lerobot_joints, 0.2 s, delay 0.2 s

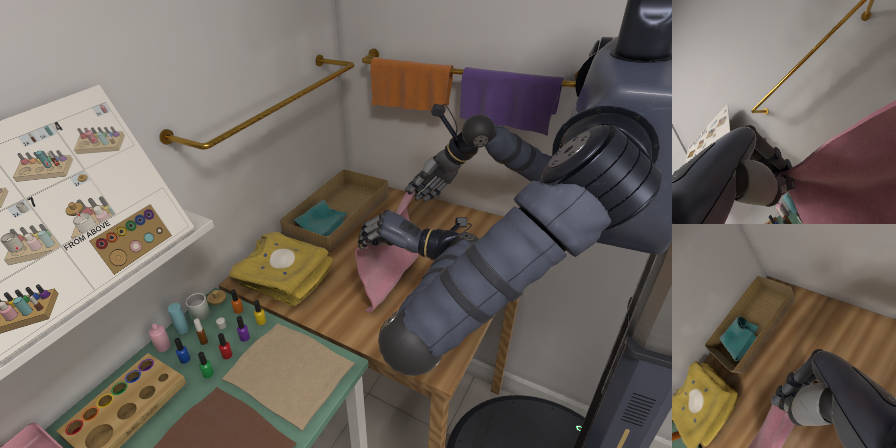R joints 1 19 -21 135 3 -94 126, 454 -144 231, 53 62 -58, 29 -78 -56, 0, tips 12 48 123, 21 44 124, 4 54 128, -12 47 122, -28 49 109. L joints 40 32 -97 117 -52 -93 96, 475 71 220, 79 4 -61, -61 1 -79, 0, tips 14 -40 124, 21 -50 126, 3 -49 126, -13 -47 122, -27 -49 110. Torso joints 840. Base. Camera 95 819 858, 43 -70 -58, -88 -47 -8
{"right_j1.pos": 0.7, "right_j2.pos": 18.9, "right_j3.pos": -20.8, "right_j4.pos": 134.8, "right_j5.pos": 3.5, "right_j6.pos": -94.2, "right_j7.pos": 125.6, "right_grip.pos": 0, "right_thumb_x.pos": 12.1, "right_thumb_y.pos": 47.5, "right_thumb_z.pos": 122.5, "right_index_x.pos": 21.0, "right_index_y.pos": 44.4, "right_index_z.pos": 123.5, "right_middle_x.pos": 3.7, "right_middle_y.pos": 53.7, "right_middle_z.pos": 128.4, "right_ring_x.pos": -12.4, "right_ring_y.pos": 47.2, "right_ring_z.pos": 122.0, "right_little_x.pos": -27.7, "right_little_y.pos": 48.7, "right_little_z.pos": 109.2, "left_j1.pos": 39.9, "left_j2.pos": 32.2, "left_j3.pos": -97.1, "left_j4.pos": 117.1, "left_j5.pos": -52.5, "left_j6.pos": -93.1, "left_j7.pos": 95.7, "left_grip.pos": 0, "left_thumb_x.pos": 14.3, "left_thumb_y.pos": -39.7, "left_thumb_z.pos": 124.4, "left_index_x.pos": 21.4, "left_index_y.pos": -50.1, "left_index_z.pos": 125.6, "left_middle_x.pos": 2.9, "left_middle_y.pos": -48.5, "left_middle_z.pos": 125.5, "left_ring_x.pos": -12.8, "left_ring_y.pos": -47.0, "left_ring_z.pos": 121.8, "left_little_x.pos": -27.2, "left_little_y.pos": -48.9, "left_little_z.pos": 109.5, "t1.pos": 839.7, "forward.pos": 0.0, "left.pos": 0.0, "turn_left.pos": 0.0}

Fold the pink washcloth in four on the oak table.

{"right_j1.pos": 3.6, "right_j2.pos": 18.1, "right_j3.pos": -19.9, "right_j4.pos": 128.4, "right_j5.pos": 5.2, "right_j6.pos": -91.7, "right_j7.pos": 124.2, "right_grip.pos": 0, "right_thumb_x.pos": 21.0, "right_thumb_y.pos": 83.7, "right_thumb_z.pos": 98.8, "right_index_x.pos": 18.0, "right_index_y.pos": 25.0, "right_index_z.pos": 112.2, "right_middle_x.pos": 5.6, "right_middle_y.pos": 34.7, "right_middle_z.pos": 118.5, "right_ring_x.pos": -12.3, "right_ring_y.pos": 47.7, "right_ring_z.pos": 121.9, "right_little_x.pos": -27.6, "right_little_y.pos": 48.7, "right_little_z.pos": 109.2, "left_j1.pos": 41.6, "left_j2.pos": 30.9, "left_j3.pos": -96.4, "left_j4.pos": 111.4, "left_j5.pos": -49.6, "left_j6.pos": -89.4, "left_j7.pos": 98.7, "left_grip.pos": 0, "left_thumb_x.pos": 21.3, "left_thumb_y.pos": -81.7, "left_thumb_z.pos": 99.6, "left_index_x.pos": 18.1, "left_index_y.pos": -24.2, "left_index_z.pos": 111.9, "left_middle_x.pos": 5.7, "left_middle_y.pos": -35.1, "left_middle_z.pos": 117.6, "left_ring_x.pos": -12.8, "left_ring_y.pos": -47.8, "left_ring_z.pos": 121.8, "left_little_x.pos": -27.1, "left_little_y.pos": -49.4, "left_little_z.pos": 109.5, "t1.pos": 839.7, "forward.pos": 0.0, "left.pos": 0.0, "turn_left.pos": 0.0}
